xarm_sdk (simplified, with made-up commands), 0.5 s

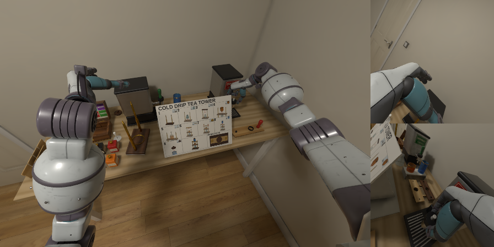R 889 -410 140, -1 0 -100, 64 77 -1, 19, tips 20 31 153, 23 87 155, 9 55 84. L 641 219 470, 85 -40 -34, -46 -88 -11, 119, tips 21 13 152, 30 -130 154, 6 -130 154. Base. Camera 162 -8 718, 68 -7 -73, -10 -100 0
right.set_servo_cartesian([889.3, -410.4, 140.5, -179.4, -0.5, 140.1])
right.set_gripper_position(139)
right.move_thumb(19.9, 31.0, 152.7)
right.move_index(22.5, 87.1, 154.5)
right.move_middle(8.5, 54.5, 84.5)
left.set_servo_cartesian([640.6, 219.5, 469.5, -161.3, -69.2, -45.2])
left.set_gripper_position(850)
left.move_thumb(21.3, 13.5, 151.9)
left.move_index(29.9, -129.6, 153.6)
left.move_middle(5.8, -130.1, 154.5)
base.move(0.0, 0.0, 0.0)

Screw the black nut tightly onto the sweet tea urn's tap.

right.set_servo_cartesian([888.8, -411.7, 141.1, -180.1, -0.1, 110.9])
right.set_gripper_position(36)
right.move_thumb(24.0, 46.9, 149.6)
right.move_index(24.3, 71.8, 151.1)
right.move_middle(8.5, 54.5, 79.2)
left.set_servo_cartesian([640.6, 219.1, 469.7, -161.2, -69.2, -45.3])
base.move(-0.1, 0.1, 0.0)
